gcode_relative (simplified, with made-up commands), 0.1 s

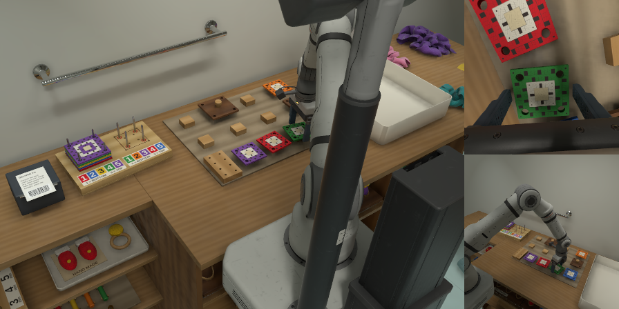R 512 -324 41, 1 5 -100, 98 -21 0, 90. Base. Camera -419 578 994, 63 -43 -64, -55 -83 2

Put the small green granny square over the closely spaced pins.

G91 G1 X0.0 Y0.0 Z0.0 A0.0 B0.0 C0.0 S69.0
